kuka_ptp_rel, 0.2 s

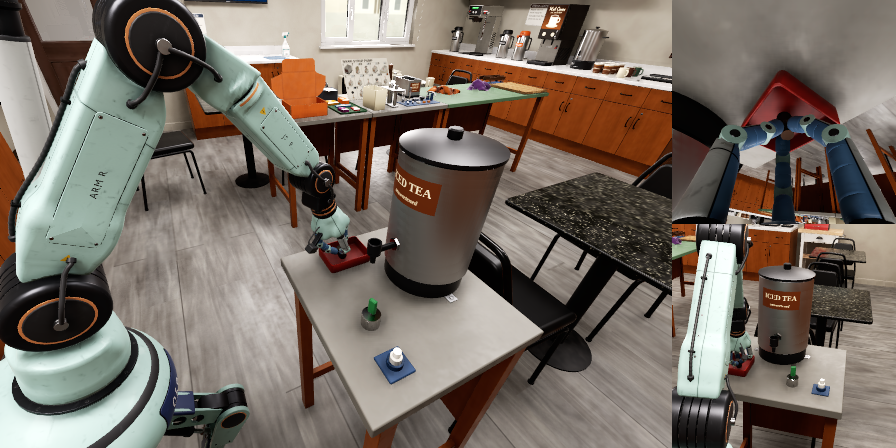R joints -17 17 115 -10 17 -76, 474 151 844, 33 10 -94, -19 98 4, 9, tips 0 -9 145, 12 6 146, -14 6 146. Torso joints 174. Camera 211 -436 1365, 32 76 -57, 93 -37 3

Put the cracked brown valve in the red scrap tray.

GRIP(0.0)
SET_thumb({thumb_x 0.0, thumb_y -5.5, thumb_z 2.8})
SET_index({index_x 10.8, index_y 4.3, index_z 5.4})
SET_middle({middle_x -10.9, middle_y 5.2, middle_z 5.4})
